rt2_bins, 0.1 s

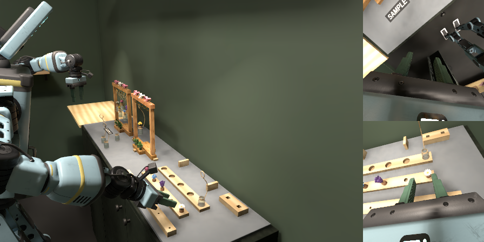R 456 -532 76, 82 3 -57, 3 -100 0, 38. L 347 362 236, -1 -1 -100, -76 -65 2, 51. Base. Camera 107 -1226 602, 47 83 -31, 87 -49 1

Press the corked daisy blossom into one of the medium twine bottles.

0 128 126 128 128 128 128 167 128 128 128 128 128 128 138 128 128 128
